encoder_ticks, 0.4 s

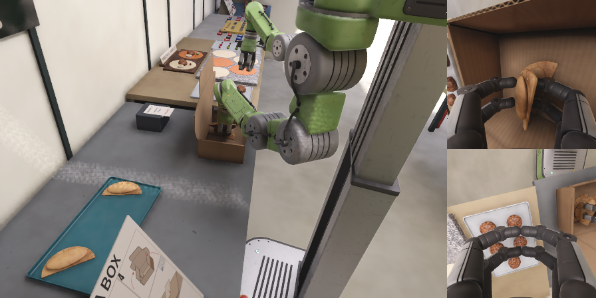R joints 50 9 80 18 66 -149 -76, 403 -545 193, 0 14 -99, 2 99 14, 0, tips 19 -7 130, 18 6 131, -18 6 130, -18 -7 130. L joints -50 -3 56 40 38 -79 -10, 397 -272 38, 9 -49 -87, -16 85 -50, 14, tips 19 16 130, 18 -14 129, -18 -17 129, -18 16 130. Torso joints 714. Base. Camera 95 776 697, 23 -78 -58, -94 -32 7
2614,2151,2963,2249,2801,356,1185,0,19,-7,130,18,6,131,-18,6,130,-18,-7,130,1482,2009,2688,2499,2480,1152,1931,14,19,16,130,18,-14,129,-18,-17,129,-18,16,130,714,0,0,2048

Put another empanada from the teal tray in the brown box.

2614,2151,2963,2249,2801,356,1185,0,19,-6,129,18,3,129,-18,3,129,-18,-5,129,1485,2003,2687,2499,2481,1150,1929,19,19,19,130,18,-18,129,-18,-20,129,-18,20,129,714,0,0,2048
